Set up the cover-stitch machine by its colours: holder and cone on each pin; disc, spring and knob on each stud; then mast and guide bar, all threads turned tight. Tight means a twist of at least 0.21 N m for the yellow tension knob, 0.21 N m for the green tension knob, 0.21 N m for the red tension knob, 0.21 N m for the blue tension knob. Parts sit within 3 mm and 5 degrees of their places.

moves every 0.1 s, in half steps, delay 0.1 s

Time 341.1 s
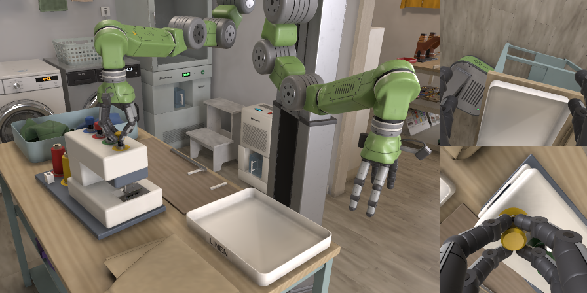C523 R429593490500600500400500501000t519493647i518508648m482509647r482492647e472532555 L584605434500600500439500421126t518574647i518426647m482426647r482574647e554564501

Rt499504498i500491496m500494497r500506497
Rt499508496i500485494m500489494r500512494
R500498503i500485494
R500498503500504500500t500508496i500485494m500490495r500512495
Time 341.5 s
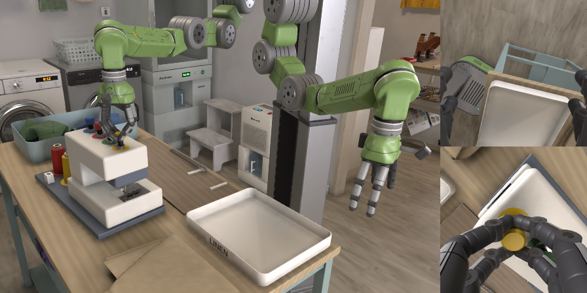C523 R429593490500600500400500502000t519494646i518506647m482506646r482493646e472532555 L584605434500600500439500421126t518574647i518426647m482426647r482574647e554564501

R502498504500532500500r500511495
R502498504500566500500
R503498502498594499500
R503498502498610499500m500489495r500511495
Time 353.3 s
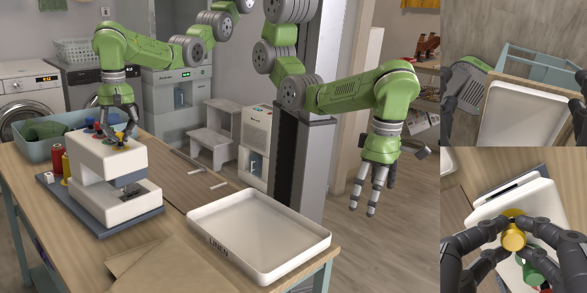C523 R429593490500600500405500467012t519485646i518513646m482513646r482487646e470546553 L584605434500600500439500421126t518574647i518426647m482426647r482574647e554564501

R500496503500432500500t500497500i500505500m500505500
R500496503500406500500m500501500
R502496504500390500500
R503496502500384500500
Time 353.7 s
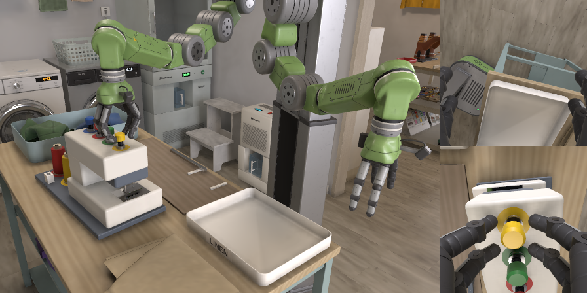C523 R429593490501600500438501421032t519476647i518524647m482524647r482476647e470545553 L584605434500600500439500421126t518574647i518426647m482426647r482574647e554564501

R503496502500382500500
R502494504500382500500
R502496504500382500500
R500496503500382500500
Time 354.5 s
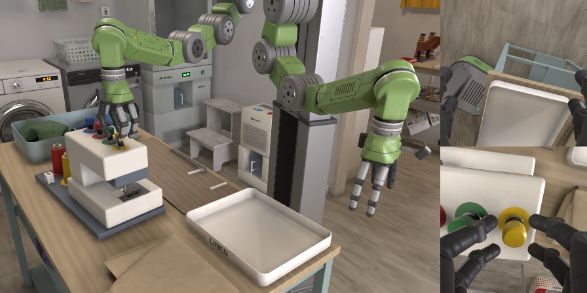C523 R429592490500600501590500456032t519476647i518524647m482524647r482476647e471542553 L584605434500600500439500421126t518574647i518426647m482426647r482574647e554564501

R502498504500384500500
R500498503500384500500
R503498502500382500500
R503498502500382500500e504496501
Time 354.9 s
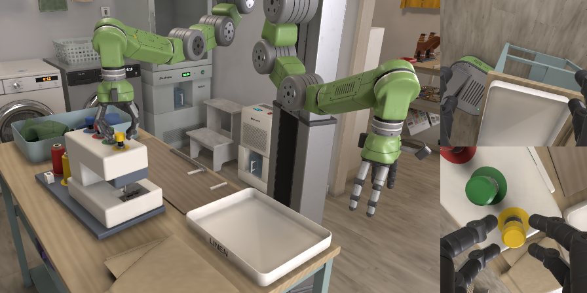C523 R429592489500600501591500542032t519476647i518524647m482524647r482476647e471540554 L584605434500600500439500421126t518574647i518426647m482426647r482574647e554564501

R506498502500382500500
R509498502500384500500
R514500505500384500500
R513498510498382499500
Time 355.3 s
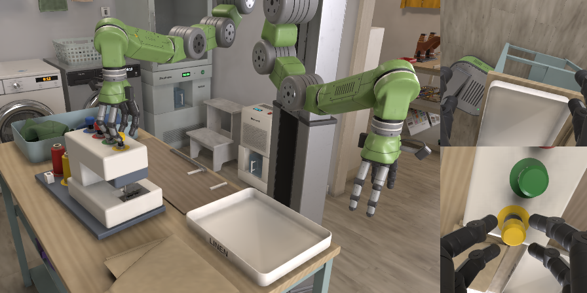C523 R430592489500600501535500593032t519476647i518524647m482524647r482476647e472539554 L584605434500600500439500421126t518574647i518426647m482426647r482574647e554564501

R510498513498382499500
R506498518500382500500
R502498520500386500500
R498498519500396500500
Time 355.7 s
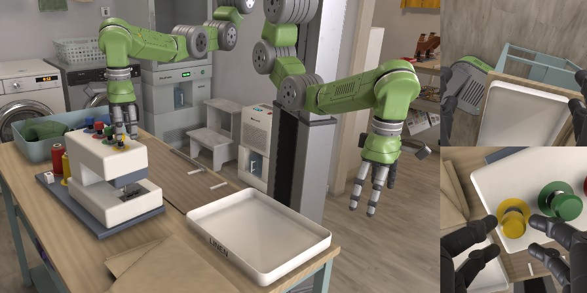C523 R432592492500600500441500580032t519476647i518524647m482524647r482476647e473538557 L584605434500600500439500421126t518574647i518426647m482426647r482574647e554564501

R495500514500414500500
R497506508500450500500
R499510504
R502508504
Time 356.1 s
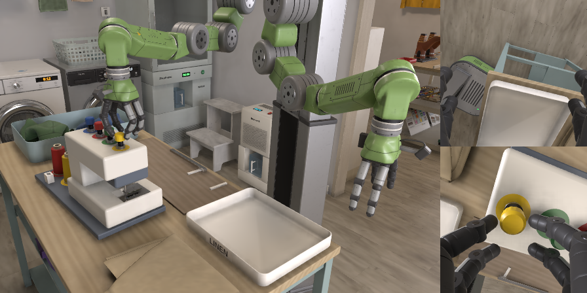C523 R431593494500600500409500541032t519476647i518524647m482524647r482476647e473537558 L584605434500600500439500421126t518574647i518426647m482426647r482574647e554564501

hold
hold
hold
Rt500505500i500495500m500495500r500505500
hold
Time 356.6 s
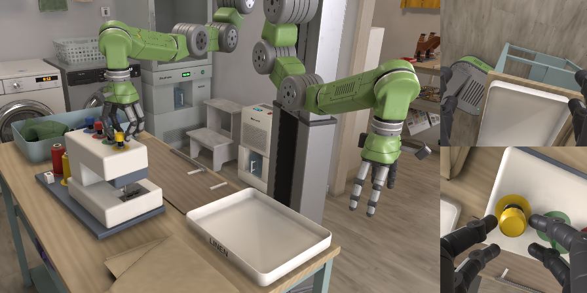C523 R431594494500600500409500541032t519476647i518524647m482524647r482476647e473538558 L584605434500600500439500421126t518574647i518426647m482426647r482574647e554564501

Rt500505500i500495500m500495500r500505500
Rt499500500i500495500m500495500r500505500
Ri500499500m500495500r500505500
Rm500495500r500505500
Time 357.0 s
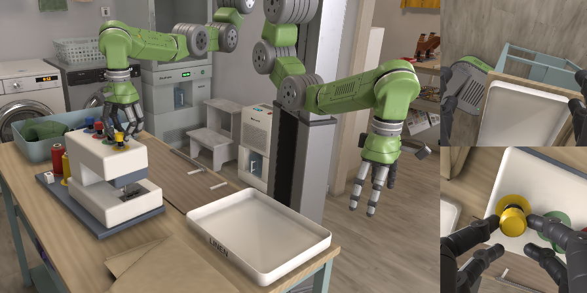C523 R431594494500600500409500541025t518479647i518520647m482518647r482482647e473538558 L584605434500600500439500421126t518574647i518426647m482426647r482574647e554564501

Ri500500499m500495500r500505500
Rt501501500m500495500r500505500
Rm500495500r500505500
Rm500495500r500505500
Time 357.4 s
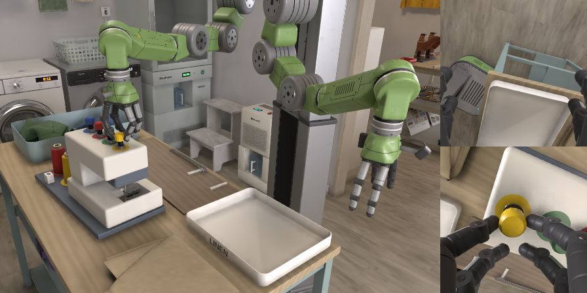C523 R431594494500600500409500541026t518479647i518521647m482512647r482488647e473538558 L584605434500600500439500421126t518574647i518426647m482426647r482574647e554564501

Rm500495500r500505500
Rm500495500r500505500
Rt500509497i500490497m500491496r500509496
Rt500522491i500472488m500475484r500526484
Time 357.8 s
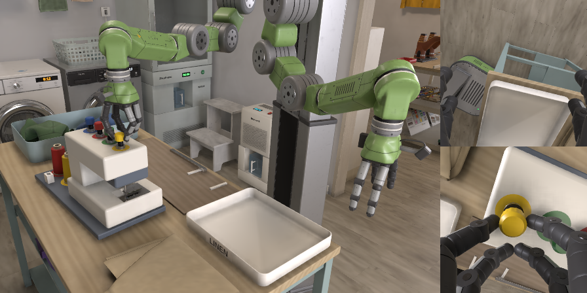C523 R431594494500600500409500541026t519479647i518521647m482507647r482493647e473538558 L584605434500600500439500421126t518574647i518426647m482426647r482574647e554564501

Rt500532483i500458475m500462470r500539469
Rt500533481i500456471m500460467r500540466
R504496501500522500500t500533481i500455471r500541467
R510496497499560502500m500460468
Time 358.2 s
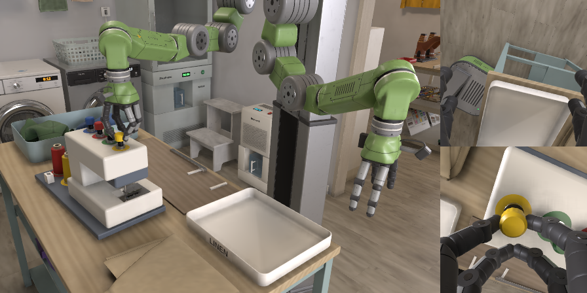C523 R431594494500600500409500541020t519482646i518518646m482505645r482495645e473538558 L584605434500600500439500421126t518574647i518426647m482426647r482574647e554564501

R511496493499588502500
R510496490500596500500
R507496491500598500500
R506496489499596502500
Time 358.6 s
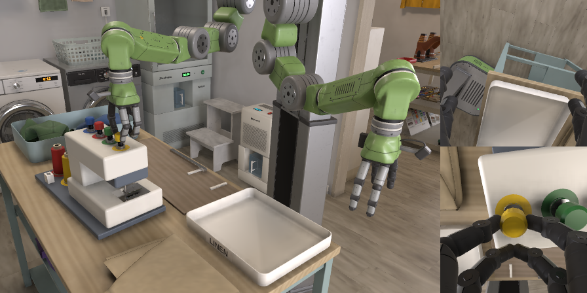C523 R433594492500600500453500588019t519483646i518518646m482505645r482496645e474540556 L584605434500600500439500421126t518574647i518426647m482426647r482574647e554564501

R503496490499598502500
R501496488499598502500
R499496489500596500500
R495494491500596500500
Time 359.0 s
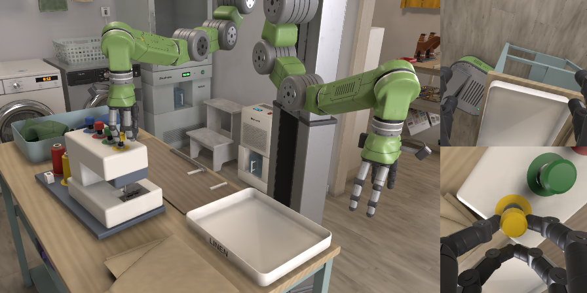C523 R434594489500600500516500599019t519483646i518518646m482505645r482496645e474541554 L584605434500600500439500421126t518574647i518426647m482426647r482574647e554564501

R492496491499598502500
R491496493499598502500
R489494494499596502500
R487494497500598500500
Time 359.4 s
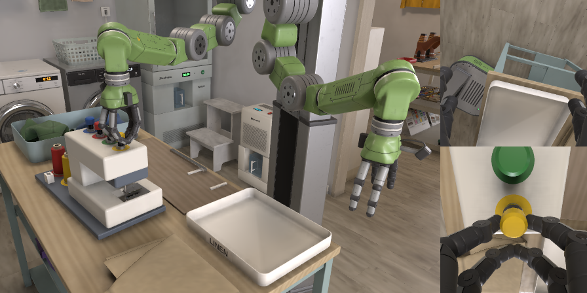C523 R432594486500600501578500563019t519483646i518518646m482505645r482496645e472540552 L584605434500600500439500421126t518574647i518426647m482426647r482574647e554564501

R487494500500598500500
R488496503499596502500
R488494506499598502500
R488494509500598500500
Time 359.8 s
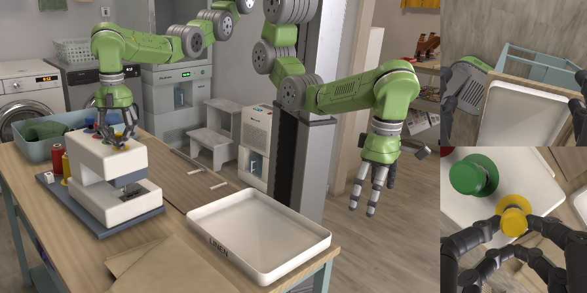C523 R429594485500600500600500494020t519483646i518518646m482505645r482496645e470538550 L583605434500600500439500421126t518574647i518426647m482426647r482574647e554564501

R489496511500598500500
R490496513500598500500
R494494511500576500500
R497494508500538500500
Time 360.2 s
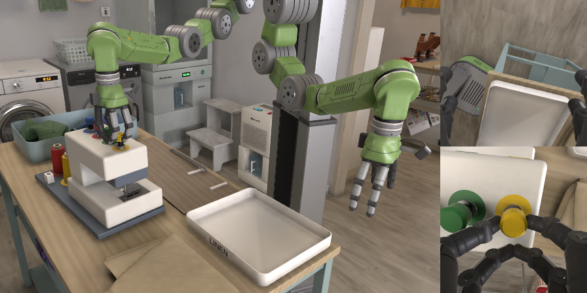C523 R426594487500600500566500424020t518482646i518518646m482505645r482496645e468539551 L584605434500600500439500421126t518574647i518426647m482426647r482574647e554564501

hold
hold
Rt501525488i500464480m500468478r500532478
Rt500509497i500486495m500488494r500512494
Rt500499500i500500501m500500501r500500501
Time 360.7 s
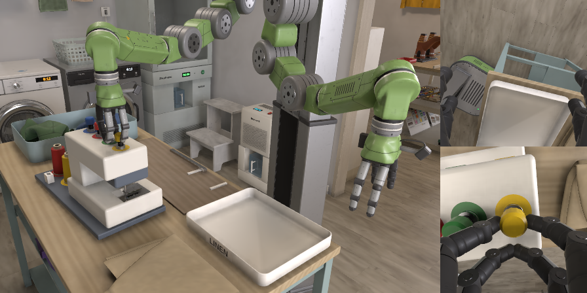C523 R425594487500600500558500419021t517482646i518519646m482505645r482495645e468539551 L584605434500600500439500421126t518574647i518426647m482426647r482574647e554564501

R502496504i500501500m500501500r500499500
Rt500499499i500501499m500501499r500499499
Rt500499499i500501499m500501499r500499499
Rt500495500i500505500m500507500r500494500
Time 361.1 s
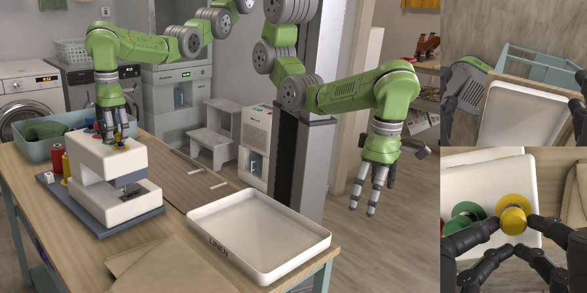C523 R425594487500600500558500419026t517479646i518522646m482507645r482493646e468539551 L584605434500600500439500421126t518574647i518426647m482426647r482574647e554564501

Rt501492501i500508500m500515501r500485501
Rt501494501i500505500m500515501r500485501
Rt501499500i500501500
R502496504t500502500i500497500r500495500
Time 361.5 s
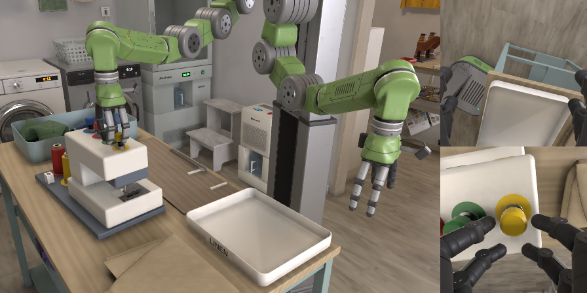C523 R425594487500600500558500418039t518472647i518528646m482521646r482479647e468539551 L584605434500600500439500421126t518574647i518426647m482426647r482574647e554564501

R503478502t500503500m500502500
R506460505
R521452512500498500500m500501500r500499500
R541460522500496500500
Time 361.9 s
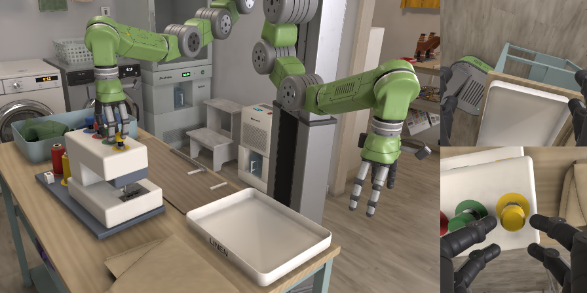C523 R426588487500600500558500419034t518475647i518525646m482524646r482476647e469539551 L584605434500600500439500421126t518574647i518426647m482426647r482574647e554564501

R570482534500488500500
R595506544503480500500
R608528551503470500500
R611544553501462498500
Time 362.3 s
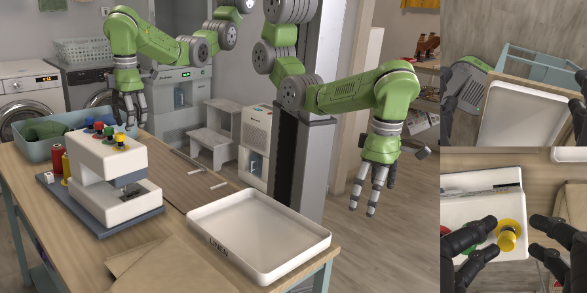C523 R442586494499600500567500426033t518476647i518525646m482524646r482476647e480552560 L584605434500600500439500421126t518574647i518426647m482426647r482574647e554564501

R608556556501456498500
R604560558503452500500
R598564563503452500500
R594568568502452497500
